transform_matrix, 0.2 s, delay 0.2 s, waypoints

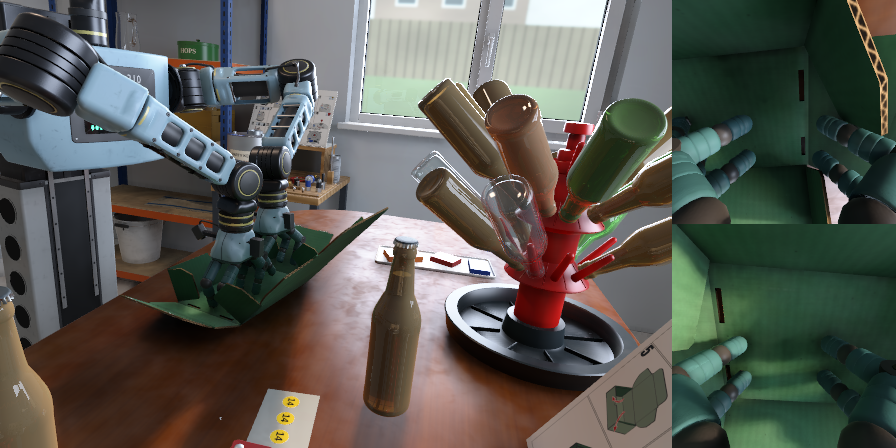R 436 -28 760, 0 0 -100, -7 100 0, 64, tips 19 -40 124, 19 40 124, -19 40 124, -19 -40 124. L 434 109 771, 11 0 -99, 11 99 1, 52, tips 19 34 117, 19 -34 117, -19 -34 117, -19 34 117. Base. Camera 907 -622 1136, -41 87 -29, 89 44 7
right matrix: -0.997 -0.071 -0.001 0.436 -0.071 0.997 -0.001 -0.028 0.001 0.000 -1.000 0.760; gripper: 0.064; thumb: 0.019 -0.040 0.124; index: 0.019 0.040 0.124; middle: -0.019 0.040 0.124; ring: -0.019 -0.040 0.124
left matrix: -0.988 0.115 0.107 0.434 0.115 0.993 -0.003 0.109 -0.107 0.009 -0.994 0.771; gripper: 0.052; thumb: 0.019 0.034 0.117; index: 0.019 -0.034 0.117; middle: -0.019 -0.034 0.117; ring: -0.019 0.034 0.117
base: 0.000 0.000 0.000

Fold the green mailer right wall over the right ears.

right matrix: -0.998 -0.069 0.000 0.438 -0.069 0.998 -0.002 -0.029 0.000 -0.002 -1.000 0.755; middle: -0.019 0.040 0.123; ring: -0.019 -0.040 0.123
left matrix: -0.989 0.109 0.101 0.445 0.109 0.994 -0.002 0.120 -0.101 0.009 -0.995 0.781; gripper: 0.053; thumb: 0.018 0.035 0.117
base: 0.000 0.000 0.001
